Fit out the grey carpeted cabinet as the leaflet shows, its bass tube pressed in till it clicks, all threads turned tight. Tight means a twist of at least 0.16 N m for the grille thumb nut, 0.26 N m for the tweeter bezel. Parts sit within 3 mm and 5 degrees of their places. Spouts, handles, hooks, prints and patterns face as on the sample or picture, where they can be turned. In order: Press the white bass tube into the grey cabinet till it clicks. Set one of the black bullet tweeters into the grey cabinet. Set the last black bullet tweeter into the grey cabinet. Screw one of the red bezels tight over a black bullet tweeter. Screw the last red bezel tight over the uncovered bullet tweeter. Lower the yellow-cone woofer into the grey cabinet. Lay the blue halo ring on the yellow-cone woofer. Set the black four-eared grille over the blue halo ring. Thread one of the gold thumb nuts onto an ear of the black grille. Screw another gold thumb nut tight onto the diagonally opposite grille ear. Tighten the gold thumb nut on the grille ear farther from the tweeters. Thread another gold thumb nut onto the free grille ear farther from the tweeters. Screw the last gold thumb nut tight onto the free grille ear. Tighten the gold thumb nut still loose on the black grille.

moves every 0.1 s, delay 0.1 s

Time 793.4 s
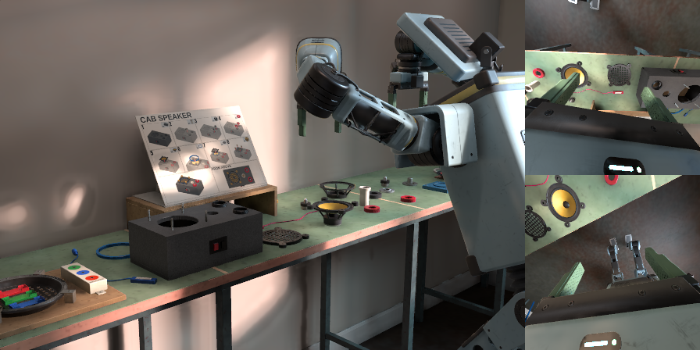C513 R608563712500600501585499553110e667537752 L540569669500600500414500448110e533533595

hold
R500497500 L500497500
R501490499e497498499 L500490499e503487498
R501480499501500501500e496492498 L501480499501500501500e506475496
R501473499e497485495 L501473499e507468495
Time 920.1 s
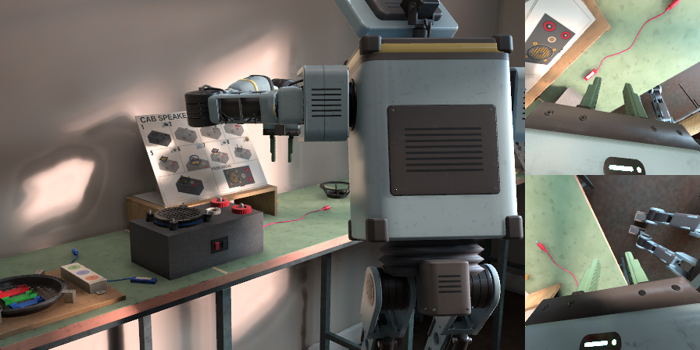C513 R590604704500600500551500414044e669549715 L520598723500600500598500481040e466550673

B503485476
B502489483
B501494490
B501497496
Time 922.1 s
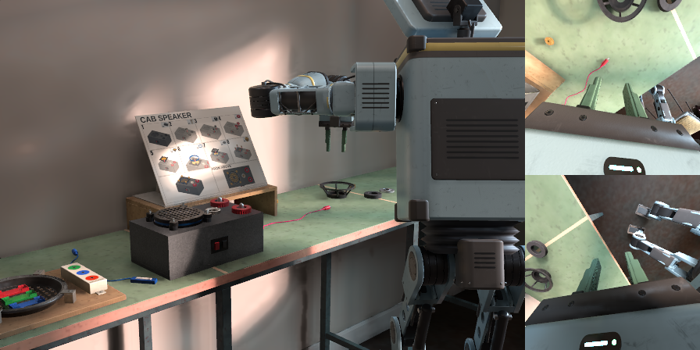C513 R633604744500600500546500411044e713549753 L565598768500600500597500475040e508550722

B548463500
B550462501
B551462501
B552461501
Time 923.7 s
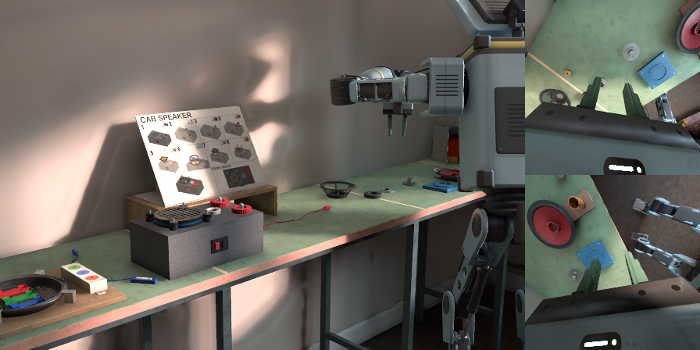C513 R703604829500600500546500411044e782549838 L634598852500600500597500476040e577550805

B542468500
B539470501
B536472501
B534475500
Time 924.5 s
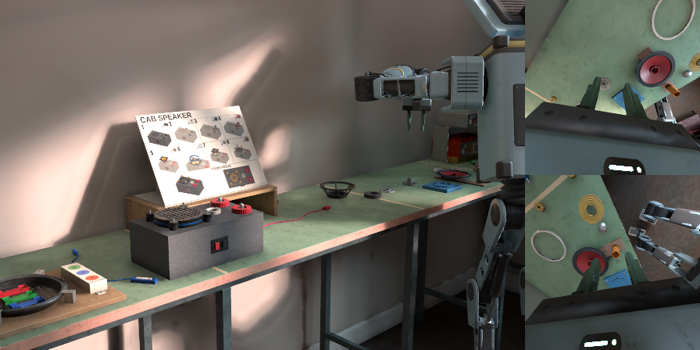C513 R727604859500600500546500411044e805549866 L658598882500600500597500476040e600550834

B518486500
B514489500
B511492500
B507495500
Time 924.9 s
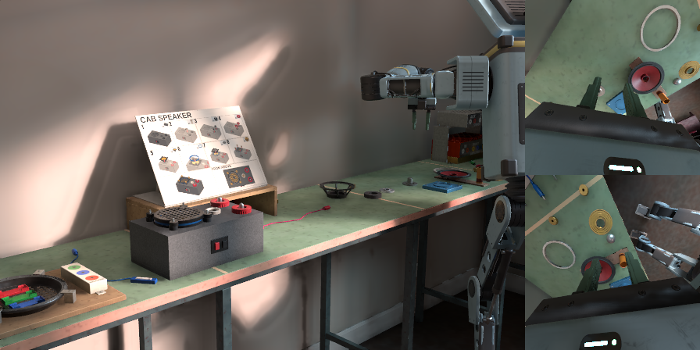C513 R733604866500600500546500411044e810549873 L664598889500600500597500476040e606550840

B504497500
hold
hold
L501501500500500500504
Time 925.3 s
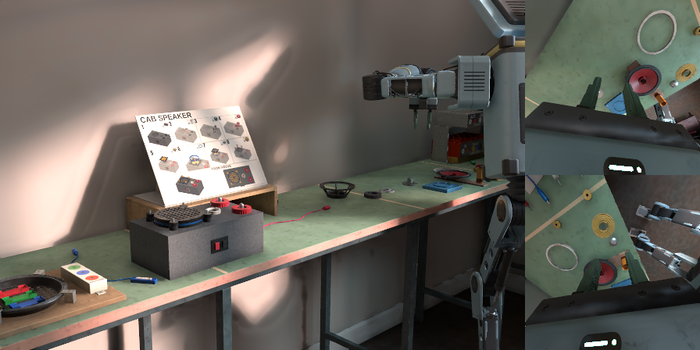C513 R734604867500600500546500411044e811549874 L665598890500600500597500476040e606550841

L510505503500502500500
L521511507500505500500
L535518512500507500500
L546524516500508500500
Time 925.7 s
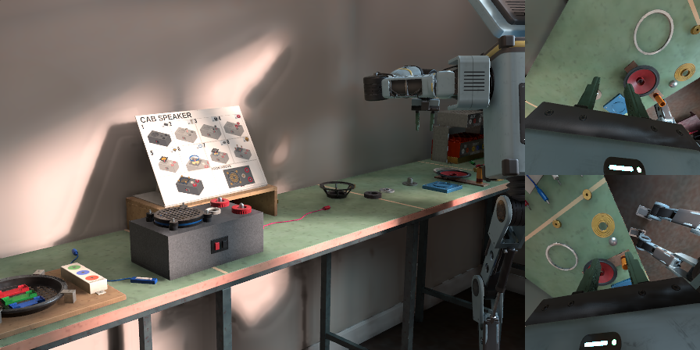C513 R734604867500600500546500411044e811549874 L671601892500600500596500471044e612553848

L553528518500508500500
L555529518500507500500
L556529518501505500500
L556529518501503500500e549514529
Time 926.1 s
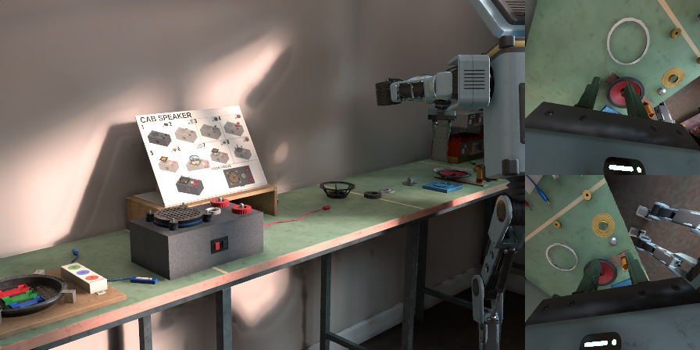C513 R734604867500600500546500411044e811549874 L694613900500600499592500461044e630561863

L556528518e551512525
L556528519
L553528518501498500500
L549526516501497500500
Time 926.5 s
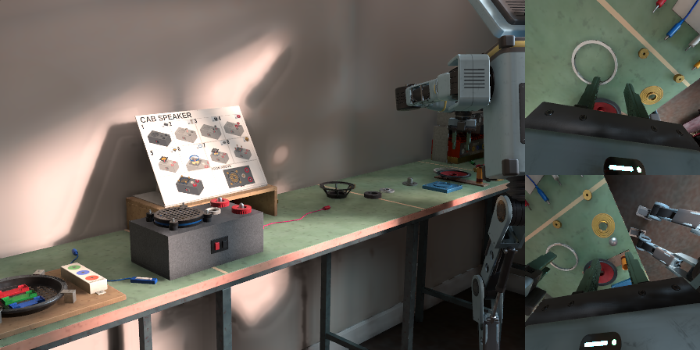C513 R734604867500600500546500411044e811549874 L718625908500600500591500459044e654566872

L538519513501496499500
L526514509500497499500
L512507505
L504502502501499500500
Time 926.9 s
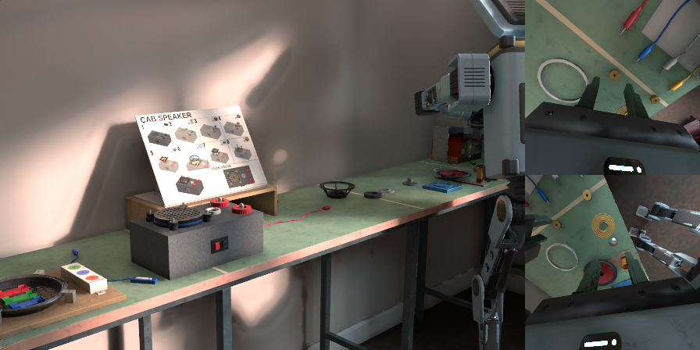C513 R734604867500600500546500411044e811549874 L733633912500600499593500464044e667570874

hold
hold
hold
L498508498
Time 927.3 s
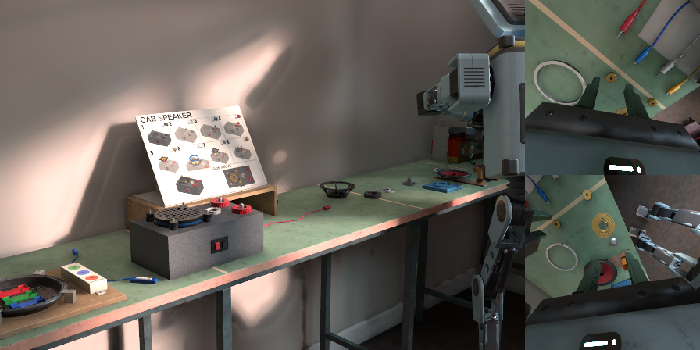C513 R734604867500600500546500411044e811549874 L733633913500600500593500464044e667570874

L497516496500501500500
L498524496
L499526498500501499500
L500522499
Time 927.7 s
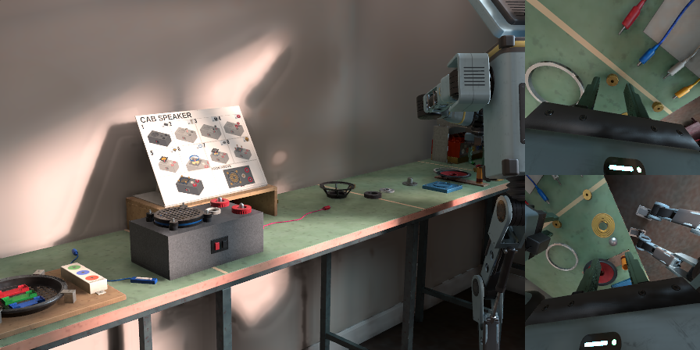C513 R734604867500600500546500411044e811549874 L732642911500600500593500463044e667574872

L500514500
hold
L500502500
hold
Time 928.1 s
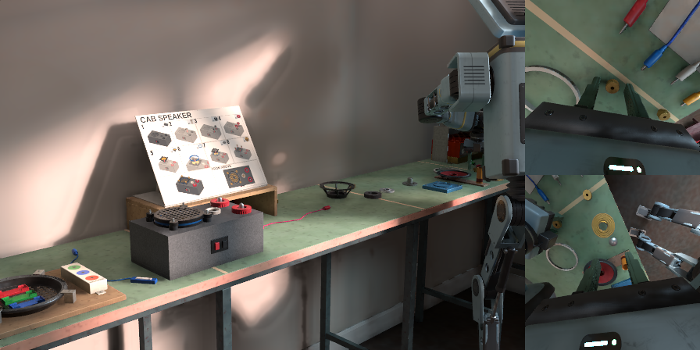C513 R734604867500600500546500411044e811549874 L732646911501600500593500463044e668576872

hold
L500500500500500500460
L500500499500500500460
L500500499500500500463
hold
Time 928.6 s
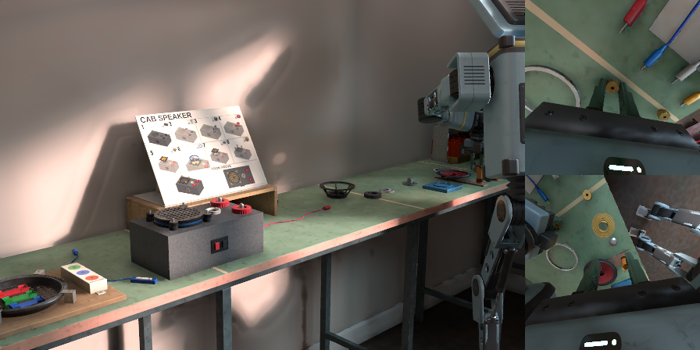C513 R734604867500600500546500411044e811549874 L732646911501600500593499463023e667576872

hold
L500498500
L500489500500501500500
L500480501500499500500
L498477502500487500500
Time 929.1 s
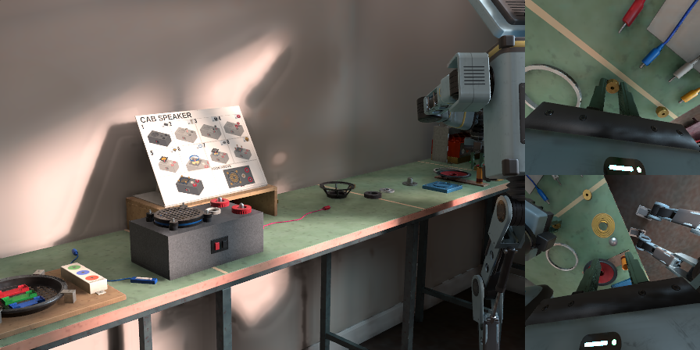C513 R734604867500600500546500411044e811549874 L732642911501600500593500463022e666574872

R501501501 L497478502499473500500
R505507505500503500500 L494481504499464500500
R511514511500506500500 L491485507500460500500
R519523519500509500500 L490488509500458501500
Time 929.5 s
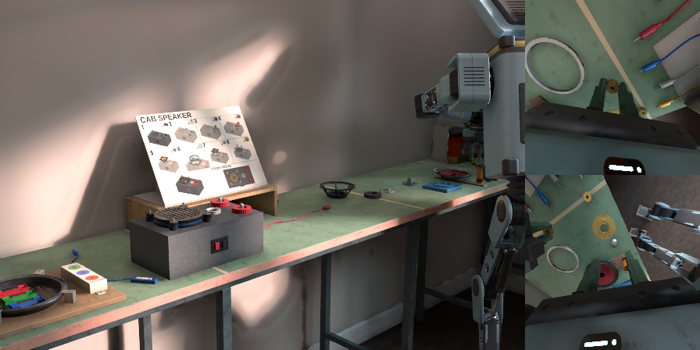C513 R736607869500600500542500409044e813550873 L730633913501600500599499511022e664572873

R524530526500513500500 L489490509500457501500
R529536529499516500500 L489491509500457500500
R530537531500517500500 L488491509500457500500
R529536529500516500500 L488492509500457500500
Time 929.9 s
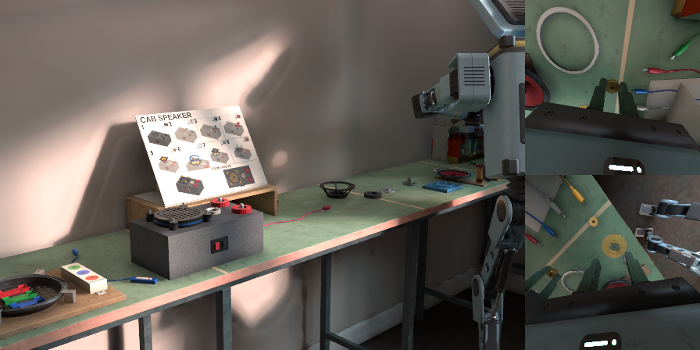C513 R747622881500600500522500402044e824558870 L725629917500600500574500568022e662572873

R526533527500515500500 L488492509500457500500
R521526521500512500500 L488493509500458500500
R514516514501508500500 L487493510500458500500
R507508507501504500500 L487494509500459500500
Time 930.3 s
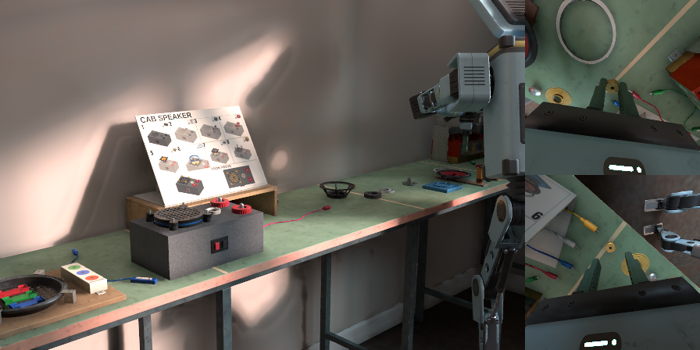C513 R757633890500600500504500400044e829563867 L720626921500600500519500598022e660572872

L489494508500462500500
L491495507500469501500
R499500499500500500500 L493496506500477501500
L497498503500488500500
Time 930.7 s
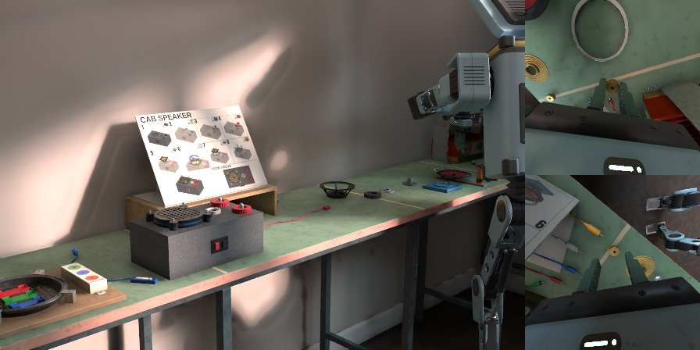C513 R757633891500600500503500400044e829563867 L715624924499600500473500596022e659572872

R500500500
hold
hold
R498508499
R497518497
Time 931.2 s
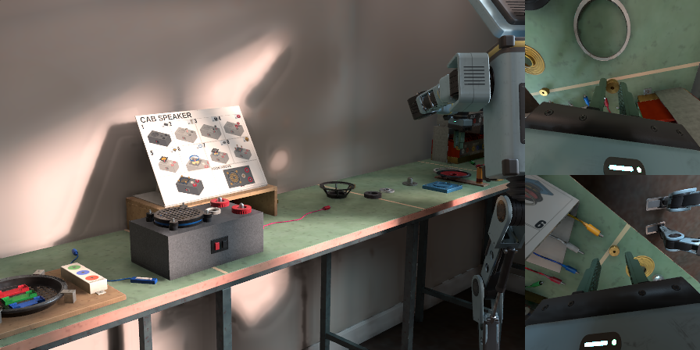C513 R757634891500600500503500400044e829564867 L715624924500600499470500595022e659572872

R498526497
R500528499500501500500
R500523500
R500514500500500500500
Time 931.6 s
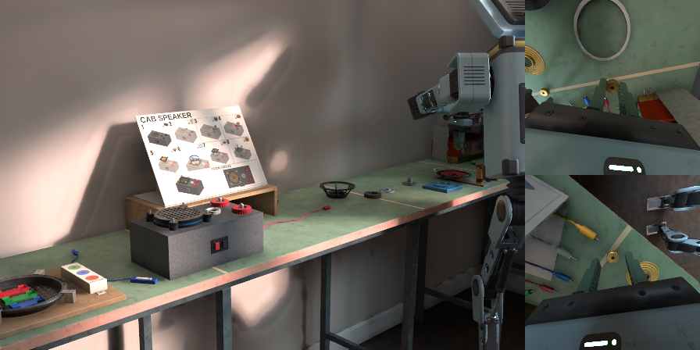C513 R756644890500600500502500400044e827570866 L715624924500600499470500595022e659572872

R499506500 L500500500
R500502500
hold
hold
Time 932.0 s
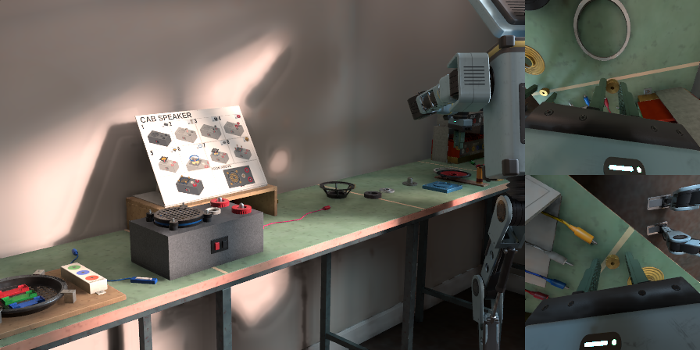C513 R756647890500600500502500400044e827571866 L715624924500600500470500595022e659572872

R500500500500500500460 L500490500
R499500500500500500460 L500478500
R499500500500500500463 L500462501501499500500
R500500500 L500453500
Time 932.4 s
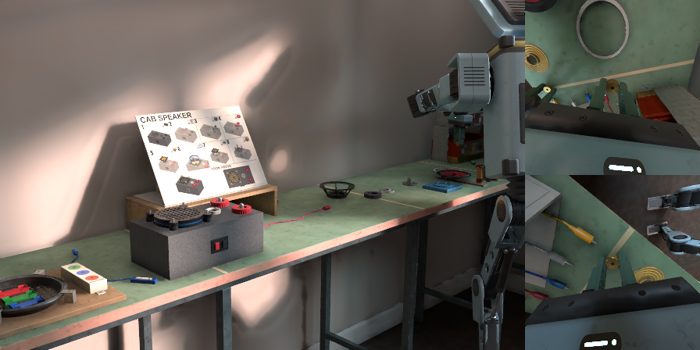C513 R756647890500600500502500400022e827571866 L715615924500600500469500595022e659568873

L500448500500499500500
R500498500 L500451500499498500500
R500489500 L500461500
R500476500500498500500 L500472500500499500500
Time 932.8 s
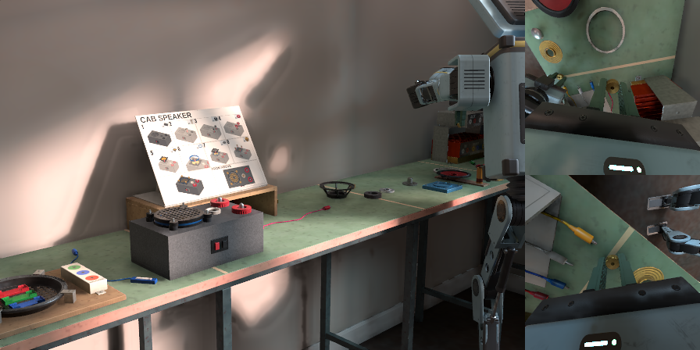C513 R756645890500600500502500400022e827570866 L715595924500600500468500595022e659559875

R500460499500496500500 L500486500
R499448498500494500500e506470506
R498441498500493500500e505466506
R498439497500493500500e504466504
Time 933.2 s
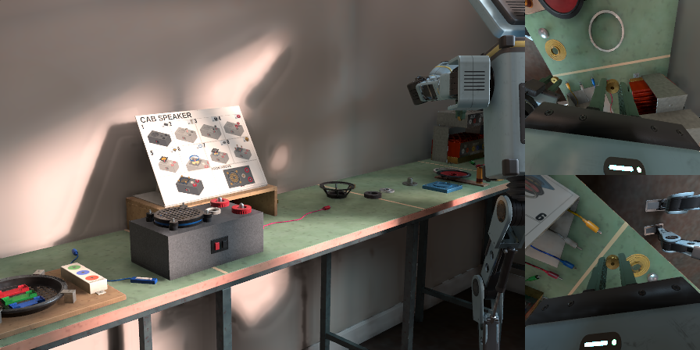C513 R756625890500600500510500401022e830558868 L715591924500600500467500594022e659557876

R499440497500494500500
R499444497500495500500
R499458498499496500500
R499471499499497500500
